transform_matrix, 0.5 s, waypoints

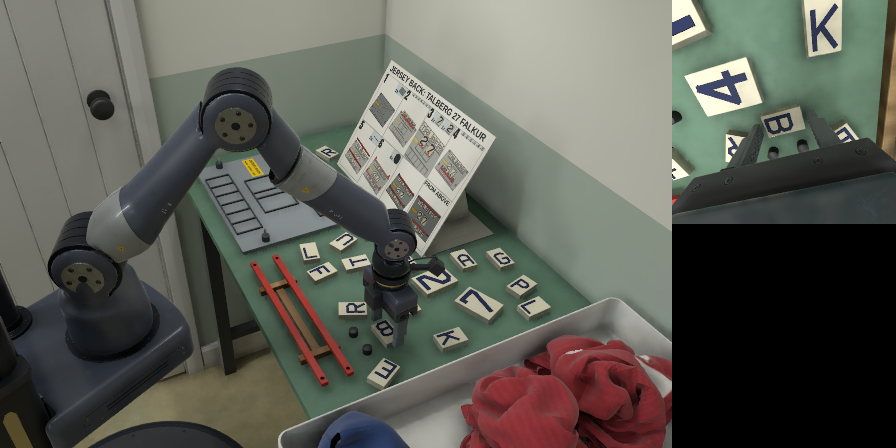R 404 -362 26, 1 1 -100, -37 -93 -1, 64. Base. Camera -312 -826 925, 61 50 -61, 63 -77 0
matrix: 0.931 -0.366 0.007 0.404 -0.366 -0.931 0.006 -0.362 0.004 -0.008 -1.000 0.026; gripper: 0.064
base: 0.000 0.000 0.000

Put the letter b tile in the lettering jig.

matrix: 0.931 -0.366 0.008 0.404 -0.366 -0.931 0.004 -0.362 0.006 -0.007 -1.000 0.026; gripper: 0.048
